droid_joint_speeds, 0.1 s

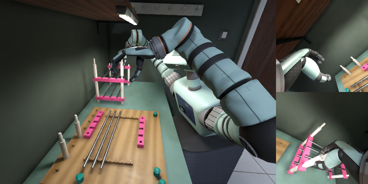R joints 164 89 -98 109 147 -143 138, 502 -309 309, 1 -3 -100, 77 -64 2, 16, tips 13 25 105, 19 54 107, 3 53 107. L joints 143 83 -63 111 115 -101 86, 537 170 385, 41 -8 -91, -89 16 -42, 43, tips 9 -11 104, 18 -67 106, 4 -67 105. Torso joints 72. Base. Camera 576 566 512, -20 -88 -42, -98 20 4

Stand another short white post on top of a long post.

[-0.02, 0.00, -0.01, 0.07, -0.02, 0.02, 0.03, 0.99, 0.000, 0.000, 0.000, 0.000, 0.000, 0.000, 0.000, 0.000, 0.000, 0.00, 0.00, 0.00, 0.00, 0.00, 0.00, 0.00, 0.46, 0.000, 0.000, 0.000, 0.000, 0.000, 0.000, 0.000, 0.000, 0.000, 0.000, 0.000, 0.000, 0.00]
